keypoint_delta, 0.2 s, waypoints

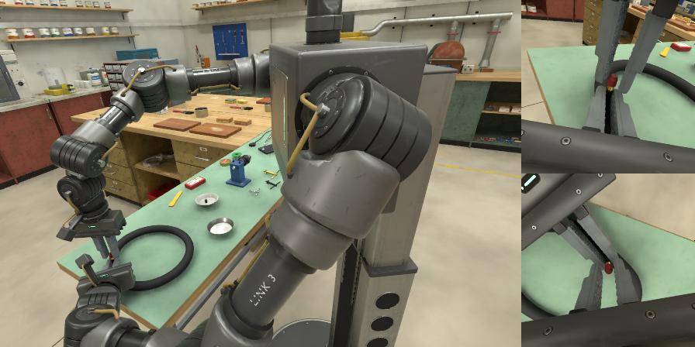R -426 499 550, 0 100 0, -100 0 -4, 17. L -424 531 543, -37 26 89, 92 0 38, 9. Base. Camera 568, -2 46 89, 100 5 0

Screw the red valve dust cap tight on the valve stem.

R500500500495499517505499482 L500500500492500497508500503 B500500500
